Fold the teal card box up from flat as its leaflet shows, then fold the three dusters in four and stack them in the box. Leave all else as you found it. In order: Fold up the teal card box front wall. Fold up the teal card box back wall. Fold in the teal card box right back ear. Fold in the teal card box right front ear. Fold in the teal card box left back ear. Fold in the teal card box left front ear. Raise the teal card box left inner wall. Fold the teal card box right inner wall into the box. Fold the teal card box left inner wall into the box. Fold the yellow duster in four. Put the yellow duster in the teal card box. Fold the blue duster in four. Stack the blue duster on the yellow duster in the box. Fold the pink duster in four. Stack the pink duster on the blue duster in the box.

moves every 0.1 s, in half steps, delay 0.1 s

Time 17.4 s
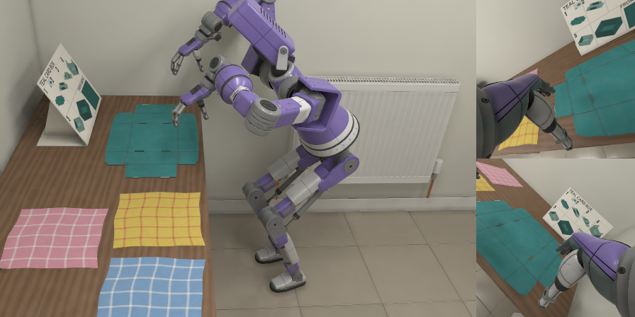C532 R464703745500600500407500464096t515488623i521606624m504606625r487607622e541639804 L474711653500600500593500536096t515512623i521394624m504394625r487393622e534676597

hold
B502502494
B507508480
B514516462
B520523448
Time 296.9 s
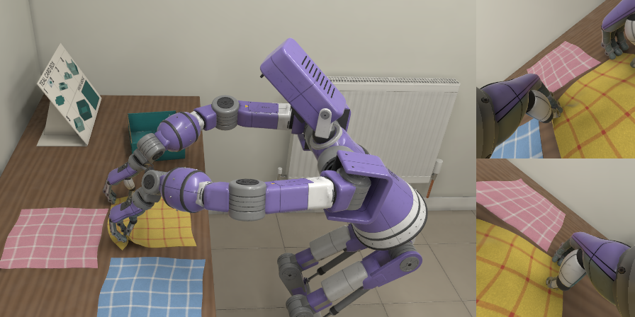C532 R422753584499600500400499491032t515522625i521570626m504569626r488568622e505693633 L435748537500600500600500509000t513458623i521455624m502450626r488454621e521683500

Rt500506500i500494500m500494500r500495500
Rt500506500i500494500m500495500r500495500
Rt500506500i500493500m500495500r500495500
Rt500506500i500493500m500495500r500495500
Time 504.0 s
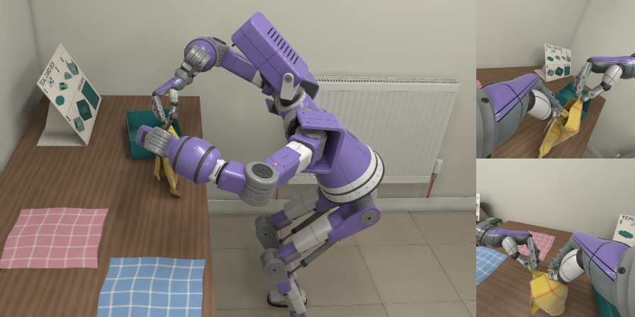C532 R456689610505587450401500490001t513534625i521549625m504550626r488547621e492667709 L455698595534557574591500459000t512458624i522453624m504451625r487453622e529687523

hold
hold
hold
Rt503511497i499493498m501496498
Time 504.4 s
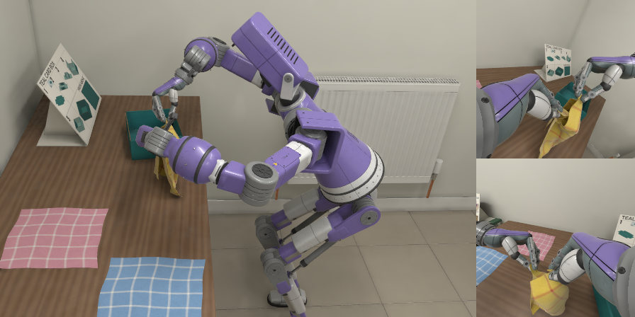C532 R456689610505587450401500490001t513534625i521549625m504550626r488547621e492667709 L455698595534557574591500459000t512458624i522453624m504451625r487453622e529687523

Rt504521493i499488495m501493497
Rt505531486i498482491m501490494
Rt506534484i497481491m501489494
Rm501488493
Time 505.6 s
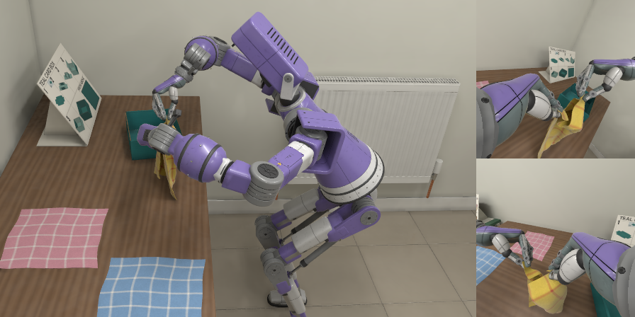C532 R456687613504587450400499491000t513535624i521547624m507551626r488547621e493667711 L456693591527560576594500466000t512457624i522453625m504451625r487453622e533685521

R498488519501500498500 L508476479497486500500
R497488520 L508474479496484502500
R497486520 L508472479494480501500
R498486519 L508472479492478501500
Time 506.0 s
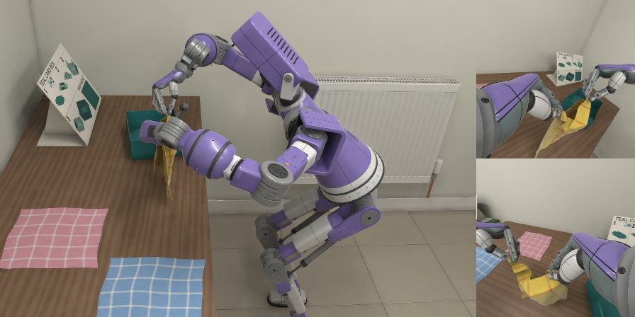C532 R456684617505587450400500491000t513535624i521547625m507551626r488547621e494667714 L458688586517562576598500478000t512457624i522453625m504451625r487453622e539683518

R497486520 L508474479492476501500
R498484523 L508474479492474501500
R498484523 L507474478490474500500
R499484522 L508474479490474500500
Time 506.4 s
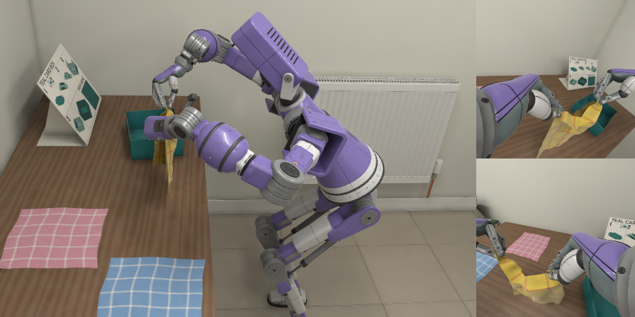C532 R455681621505587450400500491000t513535624i521547625m507551626r488547621e495667716 L459683582505567575600500494000t512457624i522453625m504452625r487453622e544681516

R497486520 L506478482493478500500
R498488516 L505482486494484501500
R500492510 L503488492496490499500
L502496497497496500500
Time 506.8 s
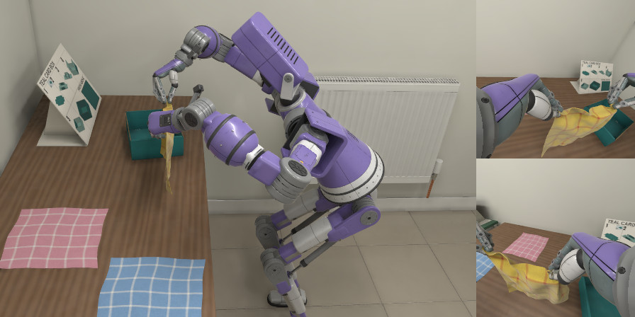C532 R455679625505587450400500491000t513535624i521547625m507551626r488547621e497666719 L460679579494570571600500509000t512457624i522453625m504452625r487453622e548678515

hold
hold
hold
hold
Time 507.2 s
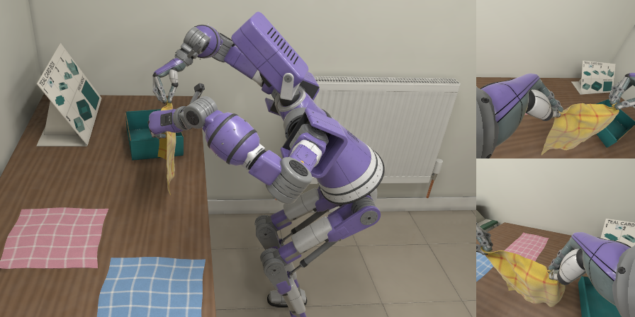C532 R455679625505587451400500491000t513535624i521547625m507551626r488547621e497666719 L460679578494571570600500509000t512457624i522453625m504452625r487453622e548678515

hold
hold
hold
hold
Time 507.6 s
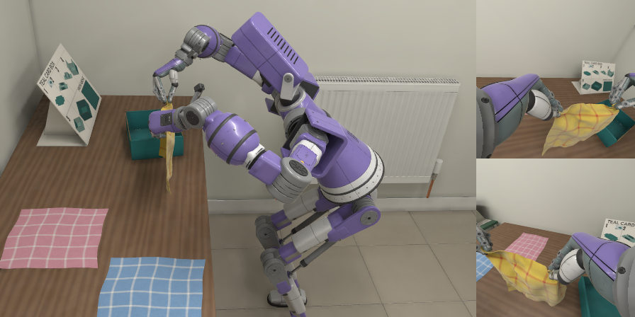C532 R455679625505587451400500491000t513535624i521547625m507551626r488547621e497666719 L460679578494571570600500509000t512457624i522453625m504452625r487453622e548678515

hold
hold
hold
hold
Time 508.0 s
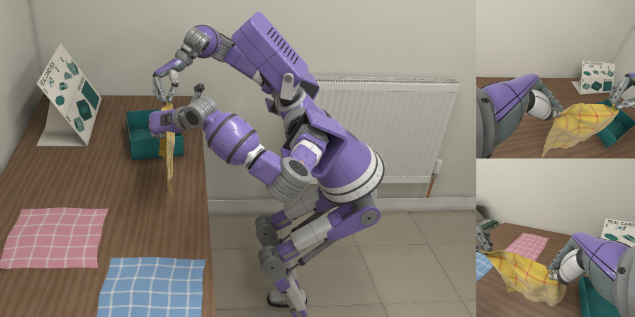C532 R455679625505587451400500491000t513535624i521547625m507551626r488547621e497666719 L460679578494571570600500509000t512457624i522453625m504452625r487453622e548678515

hold
B499504500
B497510500
L501500496 B496517500
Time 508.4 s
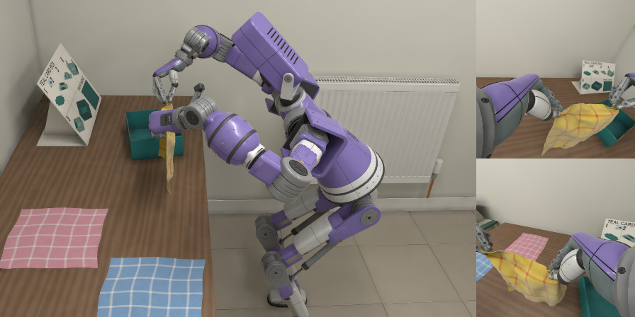C532 R456679624505587450400500491000t513535624i521547625m507551626r488547621e498666717 L460679577494571570600500509000t512457624i522453625m504452625r487453622e548678514

R501498496500500500500 B495523500
B493527500
B492530500
B492533499
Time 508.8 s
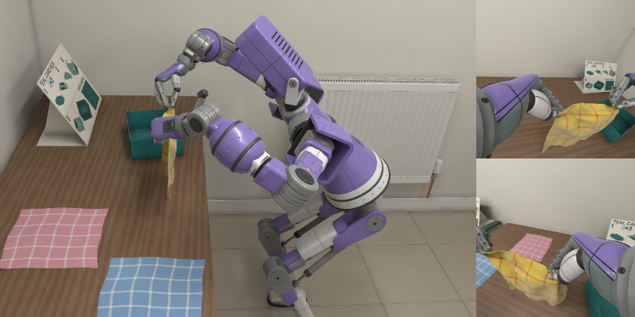C532 R459679615505587450400500491000t513535624i521547625m507551626r488547621e500666710 L463679568494571570600500509000t512457624i522453625m504452625r487453622e551678506

B491536499
B491537500
R501500498 B490537500
B491536500
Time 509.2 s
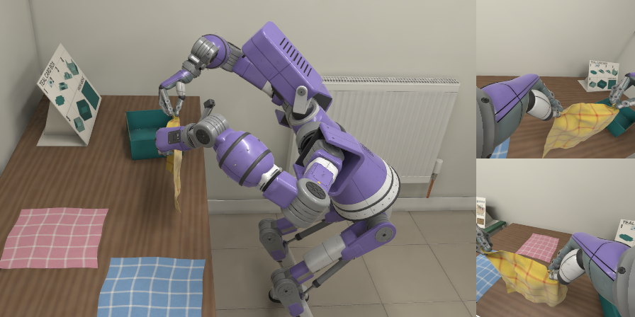C532 R465679598505587450400500491000t513535624i521547625m507551626r488547621e507666692 L469679551494571570600500509000t512457624i522453625m504452625r487453622e557678488

B492534499
B492531500
B493528500
B494522500
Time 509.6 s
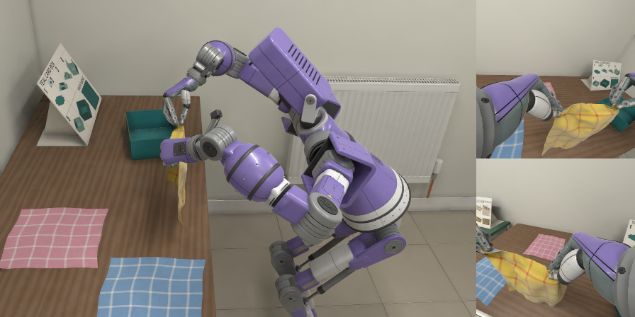C532 R469679585505587450400500491000t513535624i521547625m507551626r488547621e511666679 L474679538494571570600500509000t512457624i522453625m504452625r487453622e562678475

B496517500
B497511500
B499505500
hold
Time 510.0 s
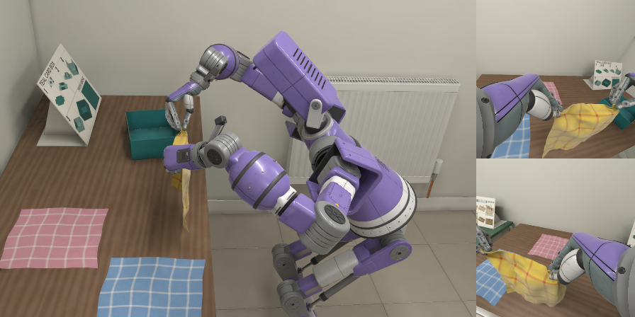C532 R471679580505587450400500491000t513535624i521547625m507551626r488547621e513666674 L476679533494571570600500509000t512457624i522453625m504452625r487453622e564678470

hold
hold
hold
hold
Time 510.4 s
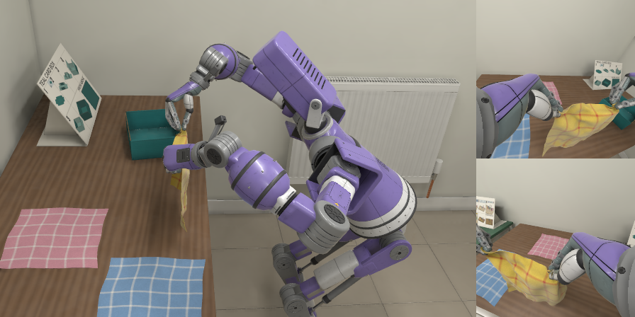C532 R471679580505587450400500491000t513535624i521547625m507551626r488547621e513666674 L475679534494571570600500509000t512457624i522453625m504452625r487453622e563678470

R497508500493500500500 L499494502
R496516499486500499500 L496486505
R494524498478500499500 L492476507
R494530495472500497500 L491470508
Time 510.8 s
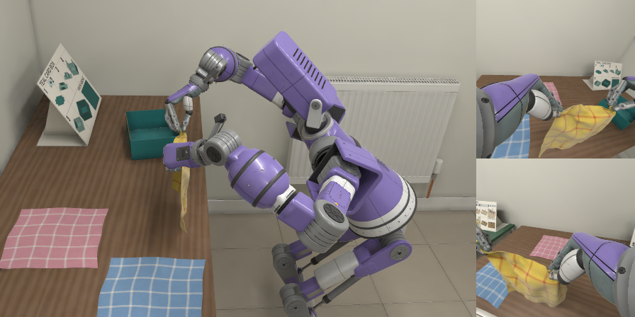C532 R471681580505583445400500491000t513535624i521547625m507551626r488547621e513669676 L475677534494571570600500509000t512457624i522453625m504452625r487453622e563678471

R491534496468500496500 L490468510500498500500
R492536494467500498500 L490468513
R492536494467498498500 L489468514e472490514
R492536491467498498500 L489470514
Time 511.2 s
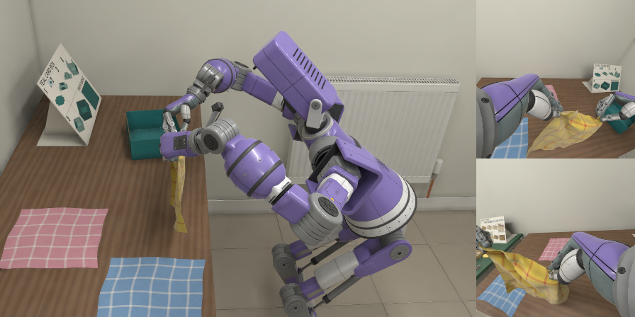C532 R469687578507569428400500491000t513535624i521547625m507551626r488547621e514679682 L473670536493571570600500509000t513457624i522453625m504452625r487453622e559674473

R490536490467500498500 L486472515
R490536487468500496500 L487470518
R491536486470500497500e506546509 L487472518
R489536484470500497500 L487472518
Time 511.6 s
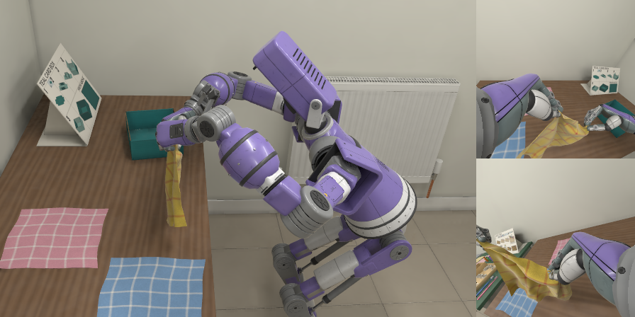C532 R467694575508550414400500490000t513535624i521547625m507551626r488547621e515691686 L470664540493571570600500509000t513457624i522453625m504452625r487453622e554672476

R490530487474500498500 L488478516
R493520492481500498500 L492484514
R496512495488500499500
R500504497
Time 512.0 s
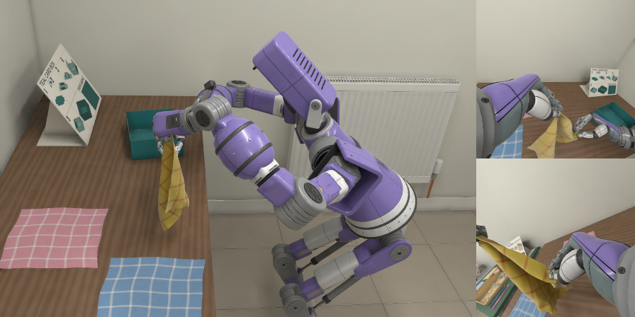C532 R465699573509534407400500490000t513535624i521547625m507551626r488547621e516700686 L468660543493571570600500509000t513457624i522453625m504452625r487453622e550669479

R500500500500502500500
R500500500
hold
Rt506533485
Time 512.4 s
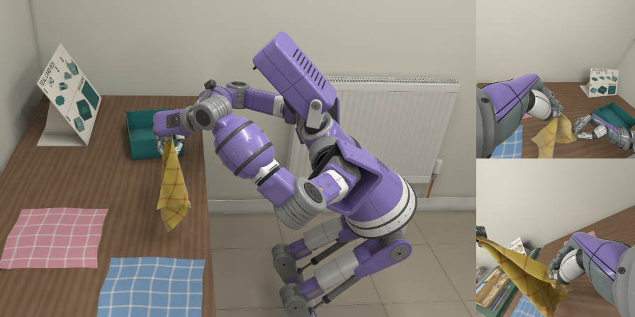C532 R465699572508534406400500491000t513535624i521547625m507551626r488547621e516701686 L468660543493571570600500509000t513457624i522453625m504452625r487453622e550669479

R500504503497500500500t505528488i498486493m498491495r500503501
R500508507493500500500t503510496i500503500m498504498r499511501
R499516514491500498500t502491500i500518502m498514500r499521501
R497520520491500498500t502485500i499521501m499517499r500522500
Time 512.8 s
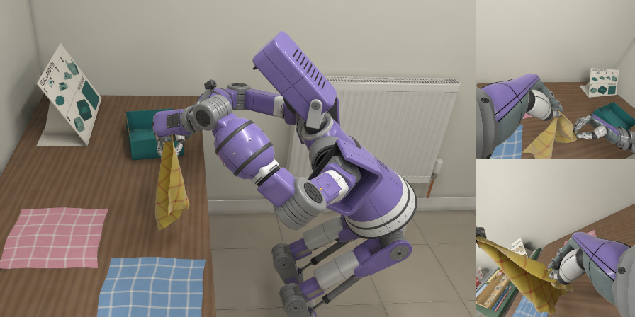C532 R465700573509531405400500491001t513536624i522551625m505554625r487554622e517702687 L468660543493571570600500509000t513457624i522453625m504452625r487453622e550669479

R499524522491498498500t501483501i499519500m500514499r501514499
R499524522493498500500t500491500i500511499m500510500r501507499
R497524520494500501500t500498500
R497524520i500501500m500502501
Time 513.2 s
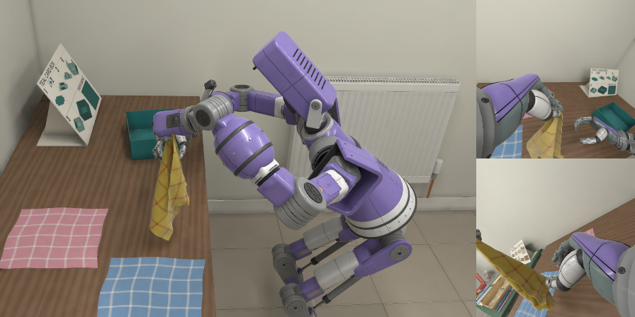C532 R465705578509525404400500490037t515520624i521572625m504572625r488573622e521706691 L468660543493571570600500509000t513457624i522453625m504452625r487453622e550669479

R497524520497500500500
R500528520496500499500
R498528519496500499500
R498526519496500499500
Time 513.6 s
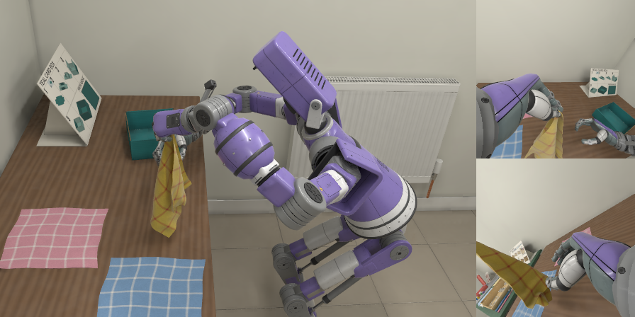C532 R464711582509523403400500490036t515521624i521572626m504573626r488573622e524708694 L468660543493571570600500509000t513457624i522453625m504452625r487453622e550669479

R498526519496500499500
R498526519496500499500
R498528516496500499500
R498528516496500499500
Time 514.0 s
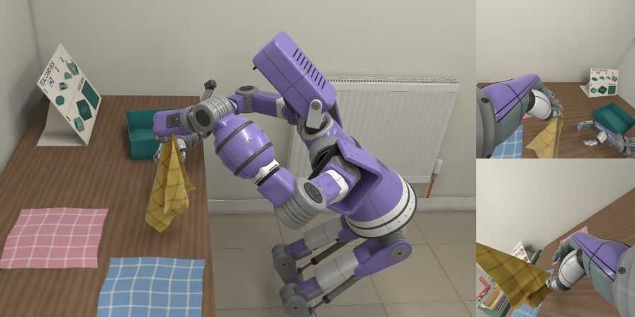C532 R464715586509520402400500490036t515521624i521572626m504573626r488573622e526709696 L468660543493571570600500509000t513457624i522453625m504452625r487453622e550669479

R499526514
R499518512497500500500
R500512507
hold
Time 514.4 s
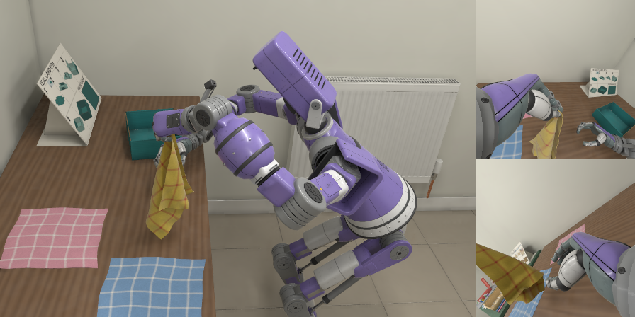C532 R464720589509518402400500490036t515521624i521572626m504573626r488573622e528709697 L468660543493571570600500509000t513457624i522453625m504452625r487453622e550669479

hold
hold
hold
hold
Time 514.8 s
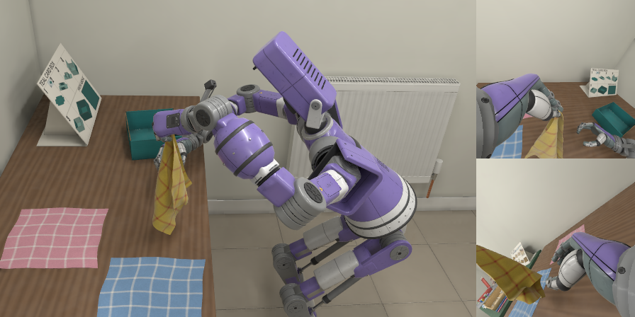C532 R464720589509518402400500490036t515521624i521572626m504573626r488573622e528709697 L468660543493571570600500509000t513457624i522453625m504452625r487453622e550669479

hold
hold
hold
hold
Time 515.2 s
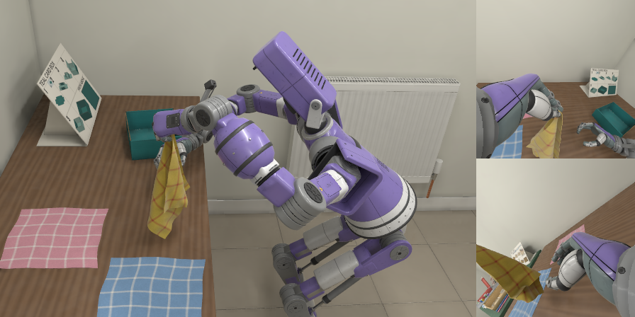C532 R464720589509518402400500490036t515521624i521572626m504573626r488573622e528709697 L468660543493571570600500509000t513457624i522453625m504452625r487453622e550669479

hold
hold
hold
hold
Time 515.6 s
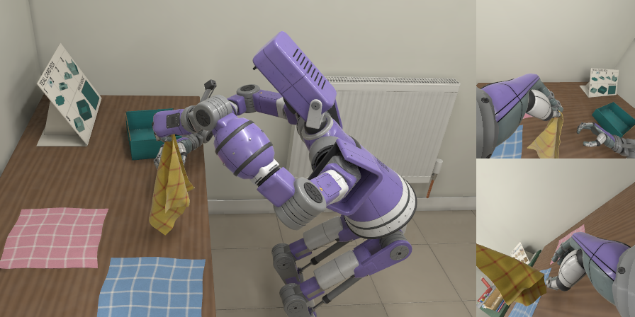C532 R464720589509518402400500490036t515521624i521572626m504573626r488573622e528709697 L468660543493571570600500509000t513457624i522453625m504452625r487453622e550669479

hold
hold
hold
hold
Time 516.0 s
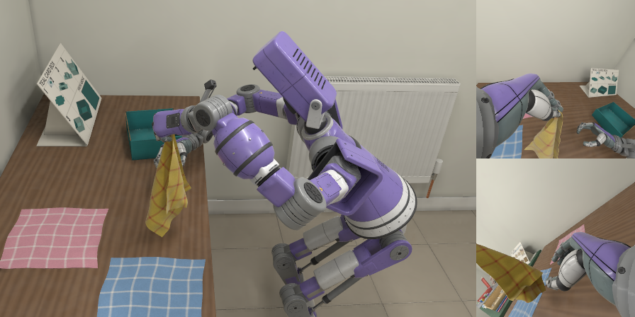C532 R464720589509518402400500490036t515521624i521572626m504573626r488573622e528709697 L468660543493571570600500509000t513457624i522453625m504452625r487453622e550669479

hold
hold
hold
hold
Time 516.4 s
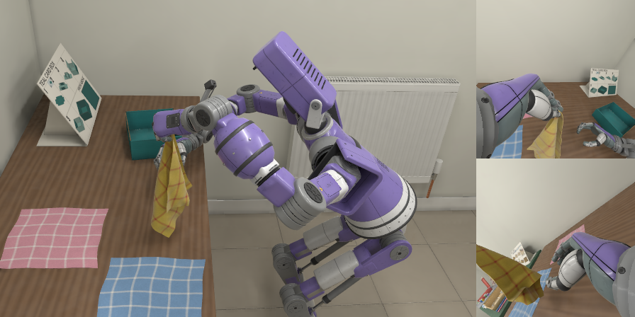C532 R464720589509518402400500490036t515521624i521572626m504573626r488573622e528709697 L468660543493571570600500509000t513457624i522453625m504452625r487453622e550669479

hold
hold
hold
hold
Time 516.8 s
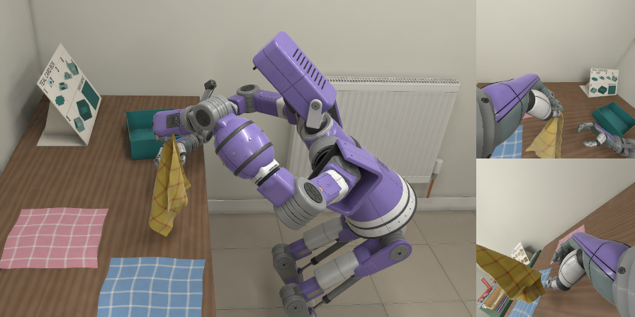C532 R464720589509518402400500490036t515521624i521572626m504573626r488573622e528709697 L468660543493571570600500509000t513457624i522453625m504452625r487453622e550669479

hold
hold
hold
hold
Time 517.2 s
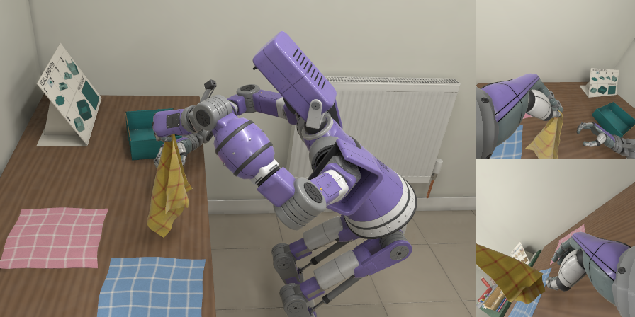C532 R464720589509518402400500490036t515521624i521572626m504573626r488573622e528709697 L468660543493571570600500509000t513457624i522453625m504452625r487453622e550669479

hold
hold
hold
hold
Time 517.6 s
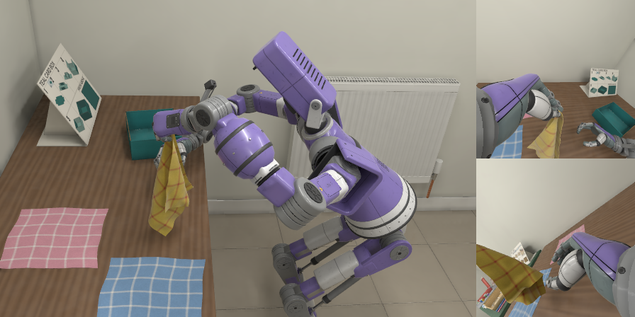C532 R464720589509518402400500490036t515521624i521572626m504573626r488573622e528709697 L468660543493571570600500509000t513457624i522453625m504452625r487453622e550669479

hold
hold
hold
hold
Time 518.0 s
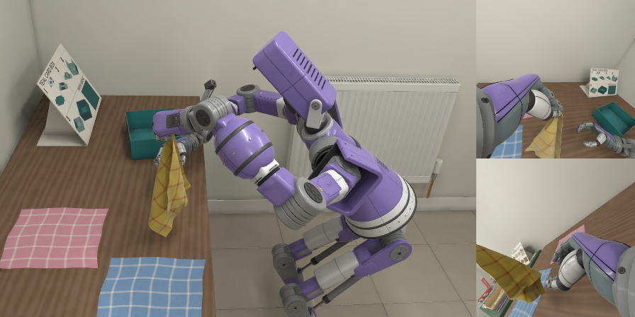C532 R464720589509518402400500490036t515521624i521572626m504573626r488573622e528709697 L468660543493571570600500509000t513457624i522453625m504452625r487453622e550669479

hold
hold
hold
hold
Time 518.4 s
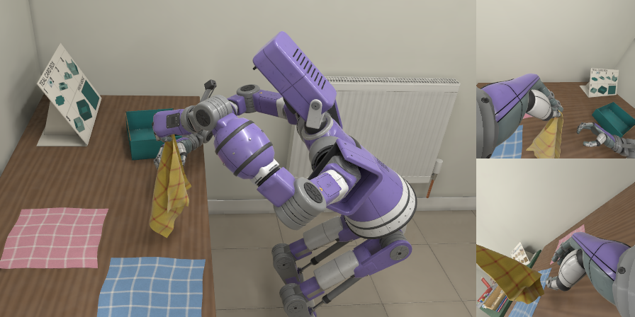C532 R464720589509518402400500490036t515521624i521572626m504573626r488573622e528709697 L468660543493571570600500509000t513457624i522453625m504452625r487453622e550669479

hold
hold
hold
hold
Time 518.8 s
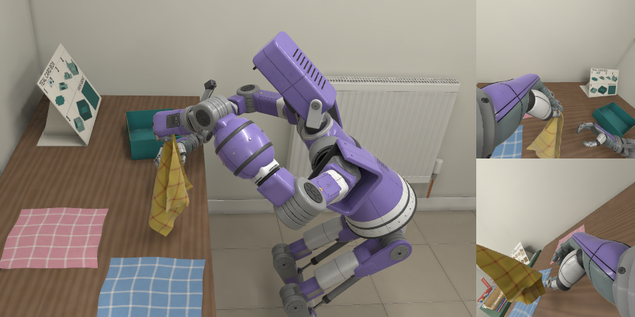C532 R464720589509518402400500490036t515521624i521572626m504573626r488573622e528709697 L468660543493571570600500509000t513457624i522453625m504452625r487453622e550669479

hold
hold
hold
hold
